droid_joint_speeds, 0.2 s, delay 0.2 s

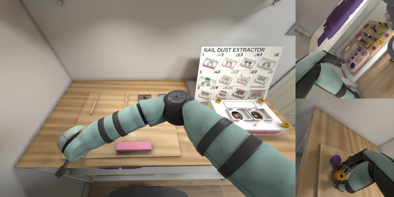R joints 101 -6 -89 82 68 -68 90, 331 277 828, 0 0 -100, 61 79 -1, 20, tips 12 22 105, 20 54 106, 5 55 106. L joints -37 25 -17 81 39 9 -22, 70 332 469, 0 0 -100, -100 0 0, 81, tips 13 10 103, 18 -89 104, 3 -89 105. Torso joints 196. Base. Head 0 38. Camera 173 2 1313, 66 0 -75, 0 -100 0

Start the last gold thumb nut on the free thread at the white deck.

[0.06, 0.13, 0.06, 0.17, 0.07, -0.07, 0.03, 0.97, 0.001, 0.010, -0.004, 0.000, -0.010, -0.003, 0.000, 0.000, 0.000, 0.00, 0.00, 0.00, 0.00, 0.00, 0.00, 0.00, 0.00, 0.000, 0.000, 0.000, 0.000, 0.000, 0.000, 0.000, 0.000, 0.000, 0.000, 0.000, 0.000, 0.00, 0.00, 0.00]
